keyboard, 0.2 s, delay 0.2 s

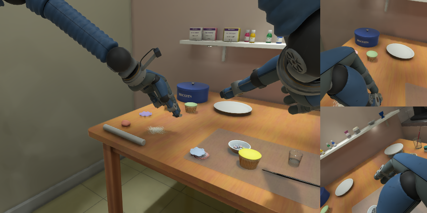R 255 150 550, -27 54 80, 96 6 28, 154, tips 26 -17 196, 37 167 199, 7 168 200, -22 168 194. L 63 313 863, 58 81 -8, -10 -3 -99, 0, tips 27 -58 198, 30 -89 201, 11 -70 110, -18 -66 98. Camera 421, 0 33 94, 100 -1 0

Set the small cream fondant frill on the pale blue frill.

L> a5 f1 s40 e2
